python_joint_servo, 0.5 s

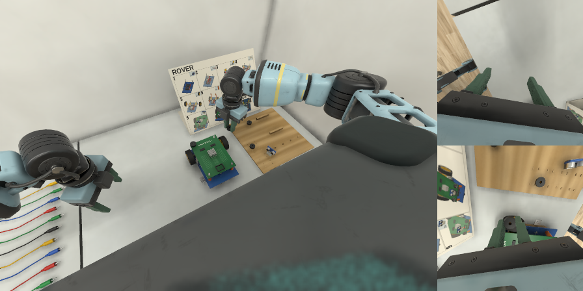R joints 91 46 -83 87 77 -82 -69, 532 -289 868, 0 0 -100, -94 -35 0, 23. L joints 102 40 -96 113 -99 82 135, 432 163 911, 1 0 -100, 88 -47 1, 78. Torso joints 463. Base. Camera 143 -34 1371, 52 -27 -81, -46 -89 0
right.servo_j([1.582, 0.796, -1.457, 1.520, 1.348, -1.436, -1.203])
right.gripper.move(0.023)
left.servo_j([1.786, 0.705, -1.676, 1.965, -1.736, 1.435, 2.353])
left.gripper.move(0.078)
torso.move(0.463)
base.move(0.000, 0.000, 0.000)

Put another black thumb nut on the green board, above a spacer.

right.servo_j([1.667, 0.706, -1.505, 1.513, 1.389, -1.467, -2.151])
right.gripper.move(0.000)
